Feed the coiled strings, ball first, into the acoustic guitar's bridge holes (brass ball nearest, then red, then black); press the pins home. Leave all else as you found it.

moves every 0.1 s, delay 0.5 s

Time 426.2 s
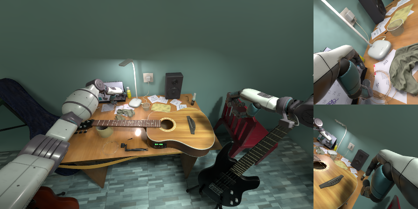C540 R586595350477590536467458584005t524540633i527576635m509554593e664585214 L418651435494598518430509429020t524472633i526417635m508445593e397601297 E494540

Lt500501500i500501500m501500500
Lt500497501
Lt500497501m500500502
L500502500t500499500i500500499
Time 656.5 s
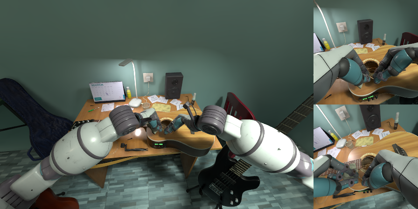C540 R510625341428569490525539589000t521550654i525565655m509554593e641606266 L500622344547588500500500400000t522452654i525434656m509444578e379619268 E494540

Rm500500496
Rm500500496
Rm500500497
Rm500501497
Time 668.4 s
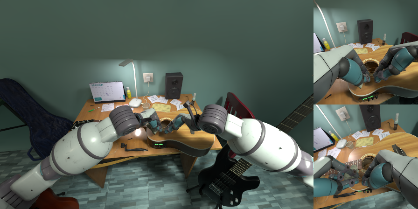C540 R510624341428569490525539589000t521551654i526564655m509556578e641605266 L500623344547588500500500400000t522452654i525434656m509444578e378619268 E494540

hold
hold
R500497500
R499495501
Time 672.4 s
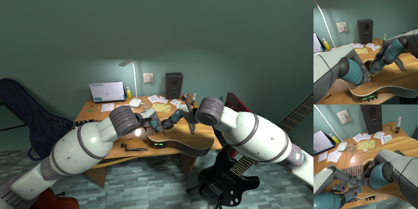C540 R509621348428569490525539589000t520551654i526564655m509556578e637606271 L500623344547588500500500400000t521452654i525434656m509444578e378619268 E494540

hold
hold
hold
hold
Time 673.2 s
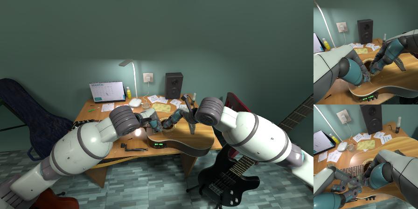C540 R509621348428569490525539589000t519551654i526564655m509556578e637606272 L500623344547588500500500400000t521452654i525434656m509444578e378619268 E494540

R503500500
R505500500
R505500500
R505500500
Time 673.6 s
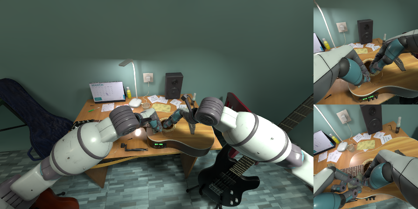C540 R509621348428569490525539589000t519551654i526564655m509556578e637606272 L500623344547588500500500400000t521452654i525434656m509444578e378619268 E494540

R504500500
R505500500
R505500500
hold
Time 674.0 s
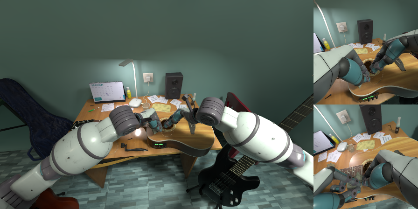C540 R510621348428569490525539589000t519551654i526564655m509556578e638605271 L500623344547588500500500400000t521452654i525434656m509444578e379619268 E494540

hold
hold
hold
hold
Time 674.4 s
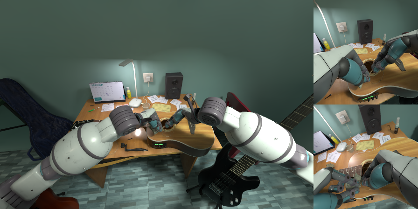C540 R512621348428569490525539589000t519551654i526564655m509556578e639604270 L500623344547588500500500400000t521452654i525434656m509444578e379619268 E494540

hold
hold
hold
hold
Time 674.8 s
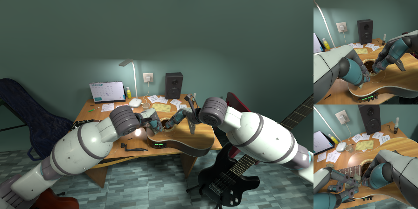C540 R512621348428569490525539589000t520551654i526564655m509556578e640604269 L500623344547588500500500400000t521452654i525434656m509444578e379619268 E494540

hold
hold
Lt502478492i504522491m500500501
Lt503468487i506532486
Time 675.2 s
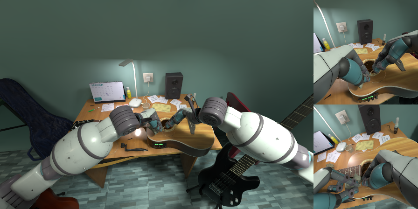C540 R512621348428569490525539589000t520551654i526564655m509556578e640604269 L500623344547588500500500400000t521452654i525434656m509444578e379619268 E494540

Lt504464484i507537482
Lt504463483
Li507536482
hold
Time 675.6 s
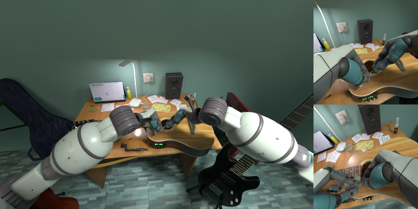C540 R512621348428569490525539589000t520551654i526564655m509556578e640604269 L500623344547588500500500400000t521452654i525434656m509444578e379619268 E494540

Lm500500499
Rt504522492i503479492
Rt504523491i503478491
Rt504524491i503477490
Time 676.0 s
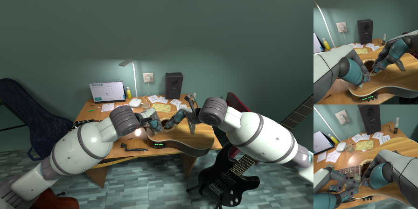C540 R512621348428569490525539589000t520551654i526564655m509556578e640604269 L500623344547588500500500400000t522452654i525435655m509444579e379619268 E494540

Rt504525491
hold
hold
Ri502477490
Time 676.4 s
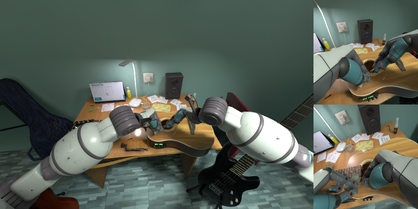C540 R513621348428569490525539589000t520551654i526564655m509556578e640604269 L500623344547588500500500400000t522452654i525435655m509444578e378619268 E494540

hold
hold
hold
hold
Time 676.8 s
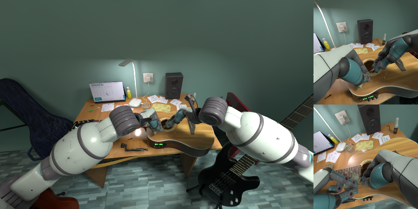C540 R513621348428569490525539589000t519552654i528564655m509556578e640604269 L500623344547588500500500400000t522452654i525435655m509444578e378619268 E494540

R503500500
R507499500
R509499500
R509499500
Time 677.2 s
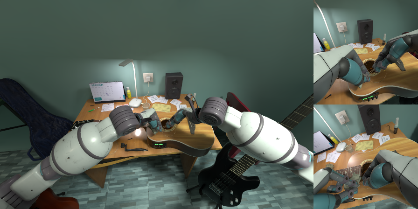C540 R512621348428569490525539589000t517552653i525564655m509556578e640604269 L500623344547588500500500400000t522452654i525435655m509444578e378619268 E494540

R509499500
R509499500
R509499500
R509499500
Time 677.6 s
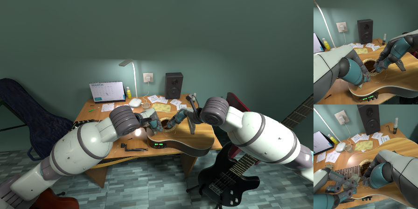C540 R514621348428569490525539589000t517552653i525564655m509556578e641603269 L500623344547588500500500400000t522452654i525435655m509444578e379619268 E494540

R509499500
R508499500
Re505493498
hold
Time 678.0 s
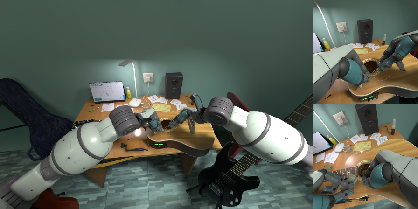C540 R518620348428568490525539589000t517552653i525564655m509556578e644601266 L500623344547588500500500400000t522452654i525435655m509444578e378619268 E494540

hold
hold
hold
hold
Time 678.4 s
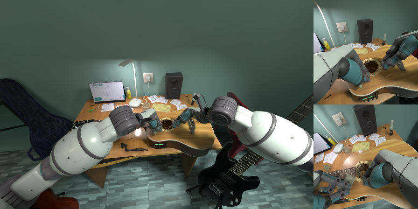C540 R521620348428569490525539589000t517552653i525564655m509556578e646598264 L500623344547588500500500400000t522452654i525435655m509444578e378619268 E494540

hold
hold
hold
hold
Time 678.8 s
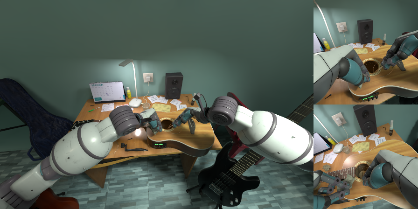C540 R521620348428569490525539589000t517552653i525564655m509556578e647597264 L500623344547588500500500400000t522452654i525435655m509444578e378619268 E494540

hold
hold
hold
hold
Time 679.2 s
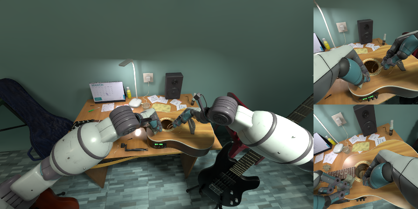C540 R521620348428569490525539589000t517552653i525564655m509556578e647597264 L500623344547588500500500400000t521452654i525435655m509444578e378619268 E494540

hold
hold
hold
hold
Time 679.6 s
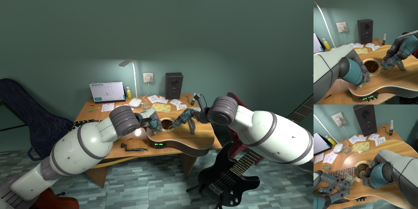C540 R521620348428569490525539589000t517552653i525564655m509556578e647597264 L500623344547588500500500400000t521452654i525435655m509444578e378619268 E494540

hold
hold
hold
hold
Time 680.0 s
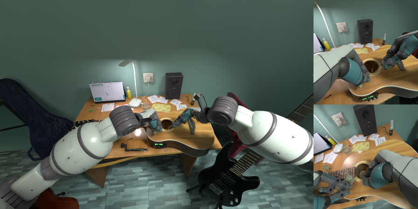C540 R521620348428569490525539589000t517552653i525564655m509556578e647597264 L500623344547588500500500400000t521452654i525435655m509444578e378619268 E494540

hold
hold
hold
hold
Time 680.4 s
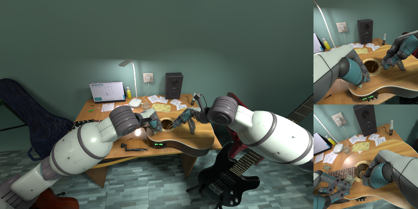C540 R521620348428569490525539589000t517552653i525564655m509556578e647597264 L500623344547588500500500400000t521452654i525435655m509444578e378619268 E494540

hold
Rt506522492i504478491 Lt503467486i506531485
Rt506521493i504479492 Lt503471488i505528487
Rt506520493i504480492 Lt503473490i505526489
